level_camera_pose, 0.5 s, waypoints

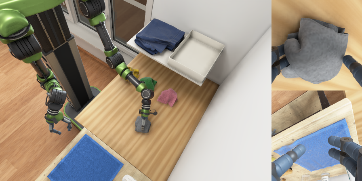R -372 1010 326, 24 91 -34, 86 -4 51, 37, tips 0 -27 146, 12 27 146, -12 27 146. L 116 1200 452, -3 96 -28, -14 -28 -95, 88, tips 0 53 146, 12 -52 147, -12 -52 147. Base. Camera 1241, 4 85 52, 100 -5 0
R407752331524591466586496551037t500500500i500500500m500500500 L529800363497596472486472405088t500500500i500500500m500500500 B500500500

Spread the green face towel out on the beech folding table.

L529783366498599484480484403089
